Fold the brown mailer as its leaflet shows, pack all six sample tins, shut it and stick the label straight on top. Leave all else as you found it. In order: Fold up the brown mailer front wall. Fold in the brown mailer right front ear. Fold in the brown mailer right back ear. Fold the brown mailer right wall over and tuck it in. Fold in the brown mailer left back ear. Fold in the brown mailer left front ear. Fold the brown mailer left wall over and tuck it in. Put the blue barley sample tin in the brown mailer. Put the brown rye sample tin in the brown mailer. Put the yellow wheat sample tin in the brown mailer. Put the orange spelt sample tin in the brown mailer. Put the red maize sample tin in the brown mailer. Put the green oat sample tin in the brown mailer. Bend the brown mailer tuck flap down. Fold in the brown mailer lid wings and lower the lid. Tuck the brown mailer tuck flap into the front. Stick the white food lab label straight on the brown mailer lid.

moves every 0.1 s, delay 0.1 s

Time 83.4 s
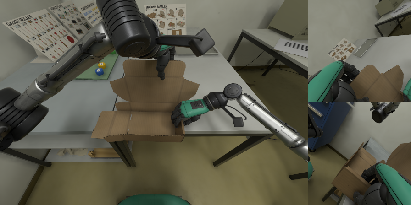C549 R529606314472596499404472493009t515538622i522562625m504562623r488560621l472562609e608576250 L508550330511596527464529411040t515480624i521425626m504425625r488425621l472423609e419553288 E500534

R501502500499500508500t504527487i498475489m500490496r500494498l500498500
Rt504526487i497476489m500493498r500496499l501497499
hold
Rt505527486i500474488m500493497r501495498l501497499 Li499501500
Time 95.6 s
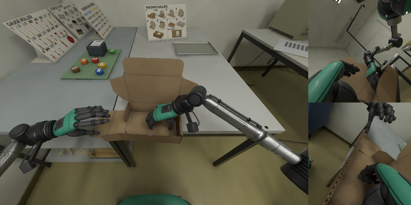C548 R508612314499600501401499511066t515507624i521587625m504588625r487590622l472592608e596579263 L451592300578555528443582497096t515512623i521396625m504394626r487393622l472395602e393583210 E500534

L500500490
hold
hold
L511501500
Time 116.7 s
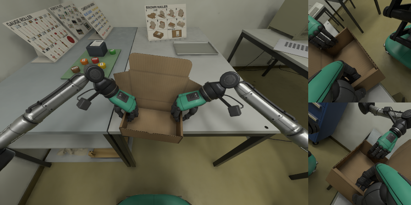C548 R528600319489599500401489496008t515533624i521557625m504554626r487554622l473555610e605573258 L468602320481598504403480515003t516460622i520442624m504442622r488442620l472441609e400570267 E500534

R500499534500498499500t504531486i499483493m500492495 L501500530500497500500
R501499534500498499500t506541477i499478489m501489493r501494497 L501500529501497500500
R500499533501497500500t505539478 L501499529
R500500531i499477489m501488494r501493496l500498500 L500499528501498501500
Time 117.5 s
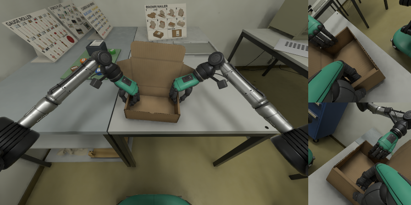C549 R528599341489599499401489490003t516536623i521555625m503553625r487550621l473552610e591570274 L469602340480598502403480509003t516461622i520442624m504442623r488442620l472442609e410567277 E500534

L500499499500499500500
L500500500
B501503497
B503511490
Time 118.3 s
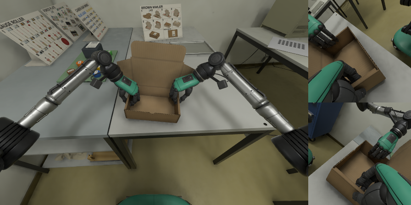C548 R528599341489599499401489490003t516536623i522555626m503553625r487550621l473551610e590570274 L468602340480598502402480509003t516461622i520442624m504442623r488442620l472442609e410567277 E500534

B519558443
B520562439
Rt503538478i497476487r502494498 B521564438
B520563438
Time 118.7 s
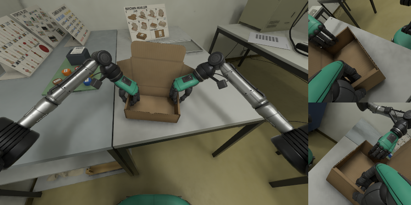C549 R528599341489599499401489490003t516536623i522555626m503553625r487550621l473551610e591570275 L469602340480598502402480509003t516461622i520442624m504442623r488442620l472442609e410567277 E500534

B519560441
B517554447
B514547455
B511538463
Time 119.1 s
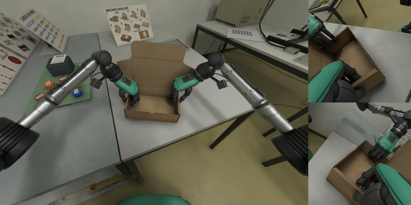C549 R528599341490599499401490490003t516536623i522555625m503553625r488550622l473551610e591570274 L469602340480598502402480509003t516461622i520442624m504442623r488442620l472442609e411567277 E500534

B508527474
B504515486
hold
hold
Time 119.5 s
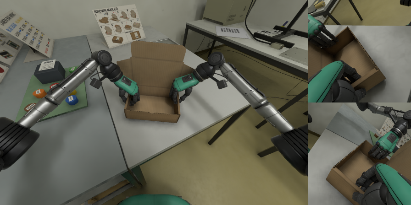C549 R528599341490599499401490490003t516536623i522555625m503553625r488550622l473551610e592570274 L469602340480598502402480509003t516461622i520442624m504442623r488442620l472442609e411567277 E500534

Lt507466481i500522489m500509496
hold
hold
R500504500 L500505500500500500500
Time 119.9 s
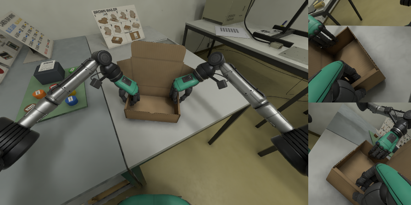C549 R528599341489599499401489490003t516536623i522555625m503553625r488550622l473551610e591570274 L469602340480598502402480509003t516461623i519442624m504442623r488442620l472442609e410567277 E500534

R501509499 L500509500
R500513499t502538479r501494497 L500512499
R500514499 L500512500
R501515499
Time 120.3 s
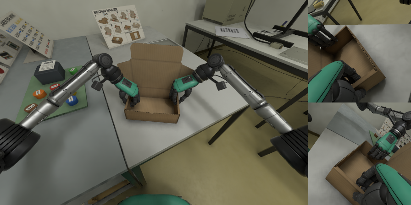C548 R528600342489599499401489490003t516536623i522555625m503553625r488550622l473551610e591570275 L469605340480598502402480509003t516461623i519443624m504442623r488442620l472442609e411568277 E500534

Rt505539478i498477489r500494497
hold
L501501500
Rt504536481i499479490m501490494 Lt507468484i501521491m500506497r500501500
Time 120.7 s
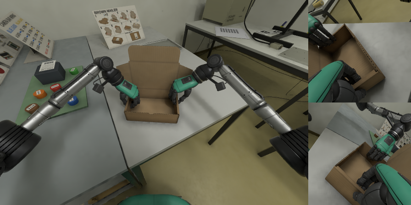C548 R528601342489599500401489490002t516537623i520556625m503553625r487551622l473551610e591571275 L468607340480598502402480509003t515462623i519443624m504443622r488442620l472442609e411569277 E500534

R502515500t502517494i500490496m501495498r501497499 Lt503484494i501509497m500503499
Rt500499500i500499500m501500500r501500500 L502502501t500501500i499500500m500499500r500499500
Ri499501500m500501500r500501500l500501500 Li499499500l500499500
R502514500t500498500i500501500m500501500r500502500l500502500 Lt500501499i499498500m500498500r500497500l500498500
Rt500498500i500501500m500502500r500502500l500504500 L500500500t500501499i500497500m500497500r500497500l500497500
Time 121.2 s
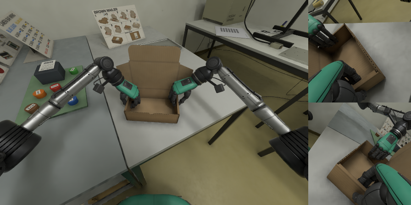C549 R528604341490599499401490490007t516535623i520558626m503555625r487552622l473552610e590571274 L469607340480598502402480509007t515465624i519442624m504442622r488442620l472441609e411569276 E500534

Rt500496500i500503500m500503500r500504500l500505500 Lt500502500i499496500m500496501r500495500l500495500
Rt499490500i500509499m500511499r500514499l499513500 Lt500513501i501487501m500489502r500490501l499487500
R500499499t499487501i500516499m500515500r500519500l500515500 Lt500517501i501481501m500483502r500484501l500484500
R499484495500505499500t499484501i500518499m501515500r500520499l500517500 L498487500500499495500t500520501i502479501m500479502r500483501l499482500
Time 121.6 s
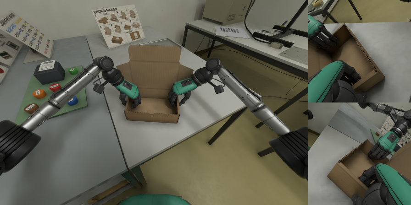C549 R528605341490599499401490490019t515529623i521563625m503562625r487561622l472561610e590572274 L469607340480598502402480509022t515471624i519433625m504434624r488434621l471432609e411569276 E500534

R498463488500512497500t500488501i500513500m501515500r501514500l500515500 L496468499499497488500t500519500i502481500m500480501r500484501l501481500
R509455487500517498500r500509499l500513499 L492456498499495485500t500519500i501482500m500480500r500482501l501485499
R525463490501518502500r500504500 L489457497499493485500t500519500i501483500m500481500r500483500l502487497
R542481497501516506500 L485467497499490488500i500490500m500489500r500486500l501491496
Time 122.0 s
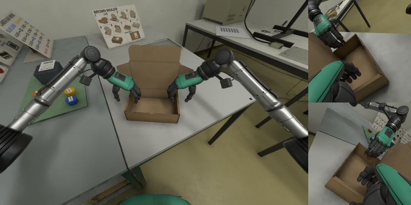C549 R531591338492600501401492508049t515515624i521579625m504579625r487579622l473580609e596569271 L467594339496600501400496504071t515495624i521408625m504409625r487412622l472409609e407568274 E500534

R552495503501514509500l500501500 L480479497499486492500m500496500l500493497
R557502506501513511500 L477488497500483496500
R558503506502512511500 L476493497500482498500
R542502504501508507500e516495478 L476494496500483499500
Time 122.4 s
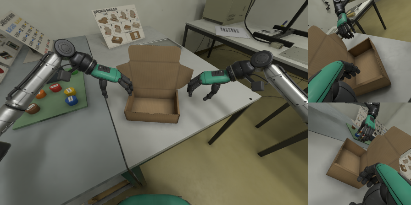C549 R552588338479598506406478528050t515514624i521579625m504580625r487580622l473582609e609568258 L459585338506600502402507483089t515505624i521401625m504401625r487401622l472402606e399567267 E500534

R518501501500504503500 L476495496500483499500
R503500501500501500500 L476496496500483499500
R499500500 L476496496500483499500
L476496496500483500500e481489477
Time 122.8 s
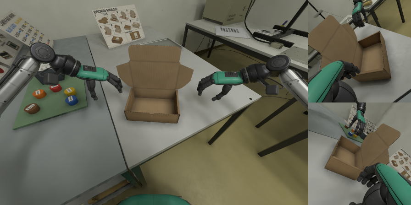C549 R560588339475597509409474533050t515514624i521579625m504580625r487580622l473582609e613567252 L449583336507600504409508459089t515505624i521401625m504401625r487401622l472401605e390566258 E500534

L477496496500483500500e482487478
L483497497500488499500
hold
L499500500500499500500
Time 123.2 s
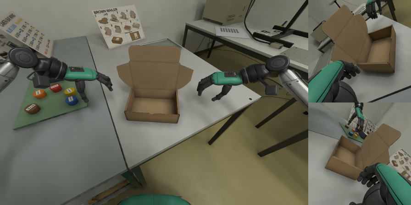C548 R559588339476597509409474532050t515514624i521579625m504580625r487580622l473582609e613567252 L441582335508600506419509442089t515505624i521401625m504401625r487401622l472401605e383562249 E500534

hold
L500499500
Li501500500
Lt500502500i501498500m501499500r500509500l500503501
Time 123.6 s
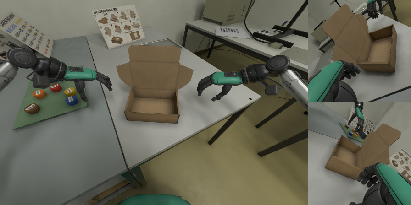C549 R559588339476597509409474532050t515514624i521579625m504580625r487580622l473582609e613567252 L441582335507600506419509441089t515505624i521401625m504401625r487401622l472401605e383562249 E500534

Lt500505499i502495499m502496500r501541488l502525504
Lt500506499i502494499m502493500r502556465l506553490
Lt500505499i502495499r502545449l507556463
Lm501496500r502520459l505533452
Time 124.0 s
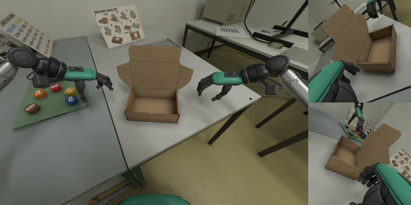C549 R559588339476597509409474532050t515514624i521579625m504580625r487580622l473582609e613567252 L441582335507600506419509441096t515510623i523396624m505396625r489450601l476441605e383562249 E500534

Ll501509467
Ll500499488
Lt500499500i500504501m500501500r500500495l500499495
L486500504499497500500t500496501i500508501m500505500r500500496
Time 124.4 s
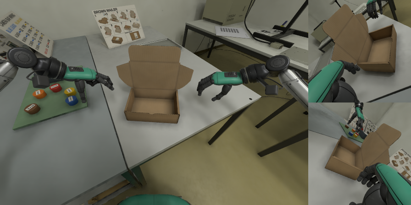C549 R559588339476597509409474532050t515514624i521579625m504580625r487580622l473582609e613567252 L441582335507600506419509442096t515512623i524394624m506394625r490460570l479462563e383562249 E500534

L467501510499493500500t500496501i500507501
L454502514500491500500t500494501m500505500
L451502515500490500500t500496501m501500500
L451502515500490501500t500489502i500504501m500503500r500500499l500500499
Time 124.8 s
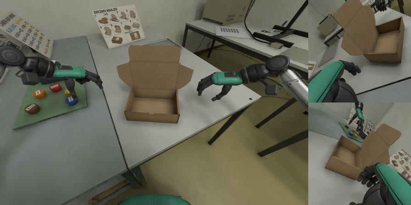C549 R559588339476597509409474532050t515514624i521579625m504580625r487580622l473582609e613567252 L427582340507600506425509434091t515506624i524402625m506399625r490460566l479461560e381560247 E500534

L451502515500490501500t500499500i501500500r500499500l501500500
L452501515500491501500t500493501i500503501m500504500r500500499l500500499
L452501514500491501500t500504499i500498500m500501500r500499500
L452502514500490501500r500500501l500500501
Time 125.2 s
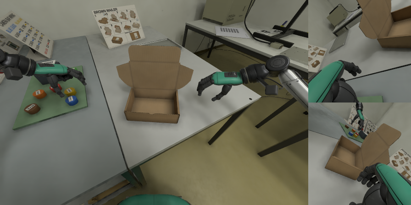C549 R559588339476597509409474532050t515514624i521579625m504580625r487580622l473582609e613567252 L407583346506600506435508424083t515501625i524404626m506402625r490460565l479461559e380558246 E500534

L452502515500490501500i500498499r500500501l500500501
L466501511500493501500
L485500505
hold
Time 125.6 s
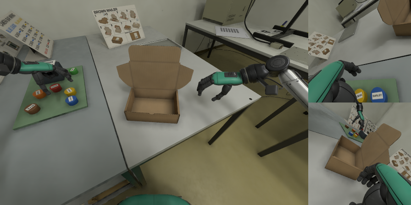C549 R559588339476597509409474532050t515514624i521579625m504580625r487580622l473582609e613567252 L390584351505600506444508417087t515504625i524402625m506402625r490460566l478461560e381557249 E500534

hold
hold
hold
L503520499t500497500i500505500m500504500
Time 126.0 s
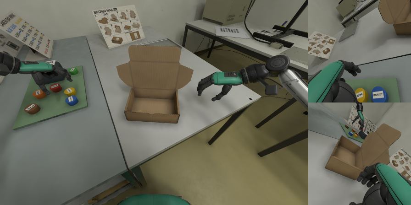C549 R559588339476597509409474532050t515514624i521579625m504580625r487580622l473582609e613567252 L390584351504600506444508417087t515505624i524402625m506402625r490460566l478461560e381557249 E500534

L506540498t500491500i500510500m500509500
L505549498t500489500i500513500m500512500e502513492
L502543499t500489500i500513500m500512500
L500533499t500489500i500513500m500512500
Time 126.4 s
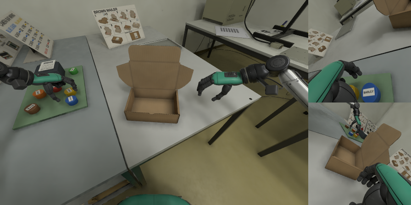C549 R559588339476597509409474532050t515514624i521579625m504580625r487580622l473582609e613567252 L391599350504600506444508417068t515495625i524413625m506412625r490460566l478461560e382561247 E500534

L500522500t500489500i500506500m500512500
L500512500t500490500i500505500m500505500
L500506500t500498500i500503500m500504500
Lt501495499i500504500m500504499
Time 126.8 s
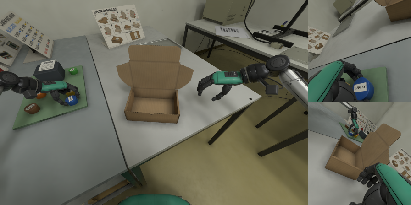C549 R559588339476597509409474532050t515514624i521579625m504580625r487580622l473582609e613567252 L392607351504600507444508417048t515485625i524422625m506422626r490460566l478461560e383564246 E500534

Lt502478495i499512498m500513496r500500497l501500498
Lt503461488i498519496m499520493
Lt503460487i498520495m499520493r500500497l501500497
Lt503463489i498520496m499520494r500500497l501500497
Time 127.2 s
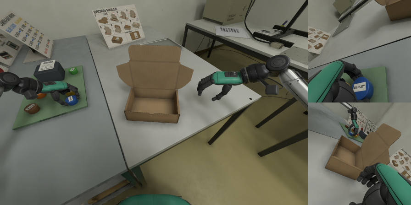C549 R559588339476597509409474532050t515514624i521579625m504580625r487580622l473582609e613567252 L391608350504600506444508417043t515483624i524424625m506425625r490460564l479461558e383564246 E500534

L500496500t502469491i498518496m500518495r500500497
L500477500t502475494i498515497m500515496r500500497l501500498
L501457500t501482497i499510499m501511498r500500497l500500498
L502445499t500490499i499506500m501506499l500500498
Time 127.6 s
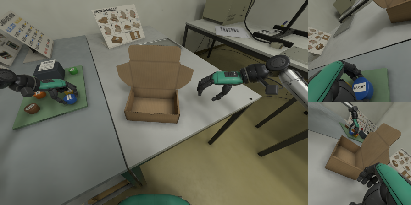C549 R559588339476597509409474532050t515514624i521579625m504580625r487580622l473582609e613567252 L391602350504600507444508417044t515484624i524425625m506425625r490460561l480461555e383563246 E500534

L505447498t500492499i499505499m501505499r500499497l500500498
L520460495500500499500t500492499i499504499l500499498
L536475491t500493499i499502499m500504499
L547488488t501490499i499503500r499498500l500499500e495495491
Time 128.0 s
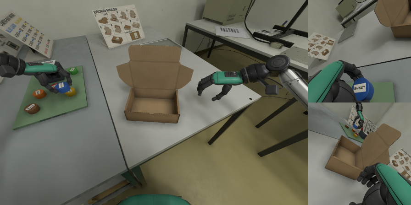C549 R559588339476597509409474532050t515514624i521579625m504580625r487580622l473582609e613567252 L397583349504600507444508417045t515486624i524425625m507425625r491459558l479460552e380557247 E500534

L551495487500499500500t501485498i499506499m500506498r499498500l500499500
L553499486t502479497i499509499m500510498
L553500486t502478496i499510498m500511497r500499499l500499499
L552499487t501479496
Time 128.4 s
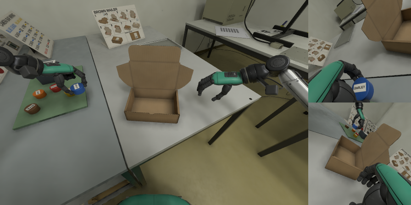C549 R559588339476597509409474532050t515514624i521579625m504580625r487580622l473582609e613567252 L419582344504600507445508417044t515485624i524425625m506425625r490457558l478459552e379556244 E500534

L553500487t501482497m500510497r500500498
L553500489t501483498i499508499m500509498
L553500491500499499500t501484498m500508498l500500499
L554500494t501485498i499507499
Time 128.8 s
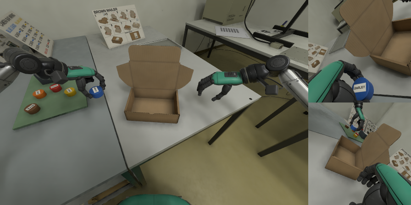C549 R559588339476597509409474532050t515514624i521579625m504580625r487580622l473582609e613567252 L441582339504600507446508417045t515485624i524425625m507425625r490457556l478458551e381560247 E500534

L554501495t501486498i499506499m500507498r500499500
L554501498t501487498
L554501500
L554501501t501488498
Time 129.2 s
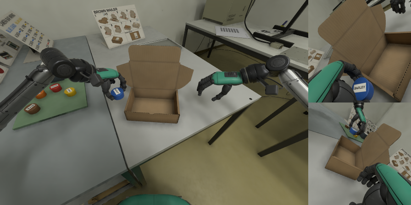C549 R559588339476597509409474532050t515514624i521579625m504580625r487580622l473582609e613567252 L463582338505600507446508416045t515485624i524425625m507425625r490457556l478458551e390567257 E500534

L554501502500500500500t501486498
L554501502t501484498
L554501502t502482497i499507499m499508498
L554501502
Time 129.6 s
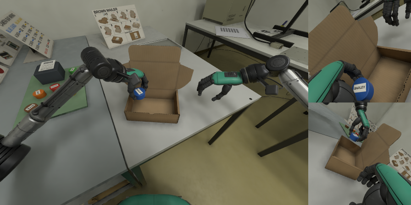C549 R559588339476597509409474532050t515514624i521579625m504580625r487580622l473582609e613567252 L486583339505600507447508416045t515485624i524425625m507425625r490457556l478458551e405572269 E500534

L553503502
L548510502t501484498m500508498
L541518501
L526529501e516507500
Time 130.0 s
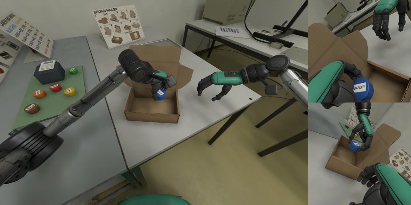C549 R559588339476597509409474532050t515514624i521579625m504580625r487580622l473582609e613567252 L507586340504600506447508416045t515485624i524425625m506425625r490457556l478458551e422574278 E500534

L510539500t500485498m500507498e503511493
L501544500e496514488
L498544499
L499532499
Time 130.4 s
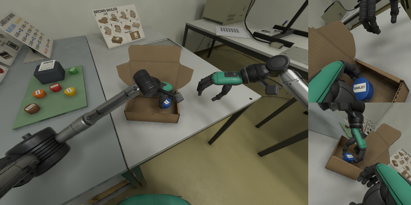C549 R559588339476597509409474532050t515514624i521579625m504580625r487580622l473582609e613567252 L512602340505600507446508416045t515485624i524425625m506425625r490457556l478458551e426578276 E500534

L499521499
L500509500
Lt501486498i499507499
hold
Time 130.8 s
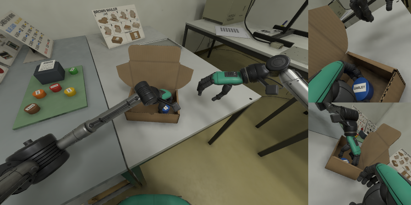C549 R559588339476597509409474532050t515514624i521579625m504580625r487580622l473582609e613567252 L512610340505600507447508416045t515485624i524425625m506425625r490457556l478458551e425581273 E500534

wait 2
L500499500500499501500
L500499499
L500499499500500500500
hold
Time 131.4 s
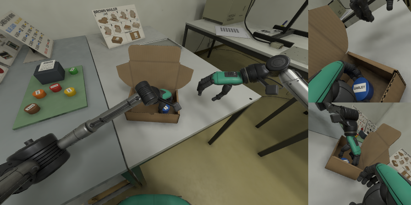C549 R559588339476597509409474532050t515514624i521579625m504580625r487580622l473582609e613567252 L512610340504600507447508415045t515485624i524425625m506425625r490457556l478458551e425581273 E500534

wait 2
Lt500493499i500503499m500504499
L500500500t501500500i500501500m500501500
Lt500501500i500499500m500499500
Lt500501500i500498500m500498500
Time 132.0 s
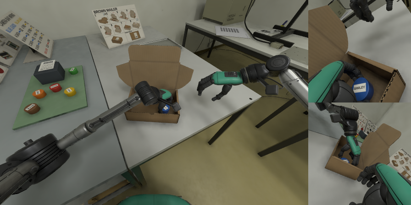C549 R559588339476597509409474532050t515514624i521579625m504580625r487580622l473582609e613567252 L512610340504600507447508416046t515486624i524425625m506425625r490457556l478458551e425581273 E500534

Lt500501500i500497500m500497500
L500496499t500502500i500497500m500497500
L500477499t500507500i500491500m500491500r500502503l500501503
L499457500t500512500i500487500m500486500r500501503
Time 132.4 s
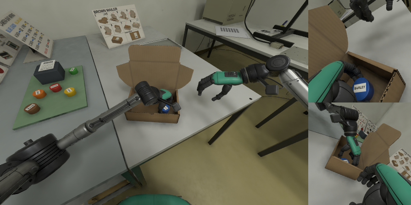C549 R559588339476597509409474532050t515514624i521579625m504580625r487580622l473582609e613567252 L512610340504600507447508416051t515488624i524422625m506422625r490457556l478458551e425581273 E500534

L497446500t500516500i500483500m500482500r500502506l501502506
L491448500i500487500m500486500r500501504l501501504
L475460499t500506500
L458475498r500500502l500500502e469489495
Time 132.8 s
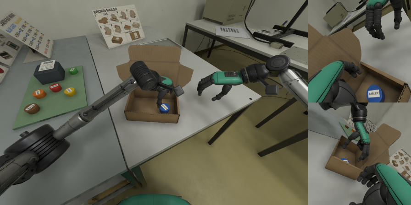C549 R559588339476597509409474532050t515514624i521579625m504580625r487580622l473582609e613567252 L510590340505600507447509416084t515504625i524404626m506404626r490459562l478461556e425576278 E500534

L448488497r500500502e459492486
L445494497r500500502l500500502
L445498497r500500502
L445498498
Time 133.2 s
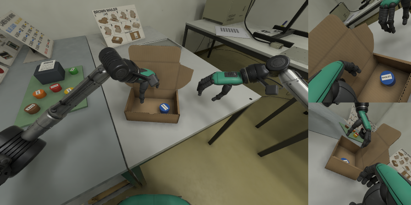C549 R559588339476597509409474532050t515514624i521579625m504580625r487580622l473582609e613567252 L491583339505600507447509416088t515505625i524402626m506402626r490459564l478461558e410572273 E500534

L445498498l501500501
L444498497r500501501
L445498497499501500500
L445498498
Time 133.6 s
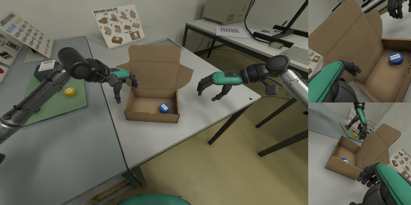C549 R559588339476597509409474532050t515514624i521579625m504580625r487580622l473582609e613567252 L468582337504600507447509416088t515505625i524402625m506402626r490459565l479461559e394569261 E500534

L445498499
L445499499500500500500
L445499499
L445500500
